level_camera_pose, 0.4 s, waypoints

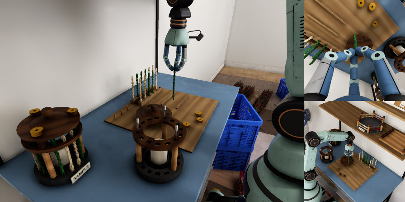R 94 223 717, -1 100 1, -36 0 -93, 2, tips 0 -6 145, 10 4 147, -10 5 147. Base. Camera 1258, 0 47 88, 100 0 0
R523556429499600501464500407002t500500500i500500500m500500500 B500500500

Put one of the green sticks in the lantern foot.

R509545393500600498472498404000t500503498i491497496m509498496
